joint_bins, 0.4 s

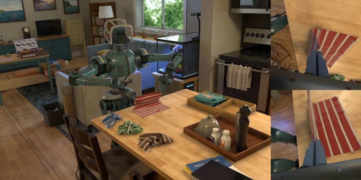R joints 88 63 -96 115 120 -52 131, 404 -130 110, -2 69 -72, 100 -2 -5, 3. L joints 88 54 -91 111 109 -66 -39, 413 123 106, -6 -50 -87, 100 -4 -5, 2. Torso joints 457. Base. Camera 1977 -1176 843, -78 53 -33, 57 82 -5

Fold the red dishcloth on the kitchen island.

125 100 127 77 156 102 114 12 126 100 123 72 156 106 104 0 126 128 128 128
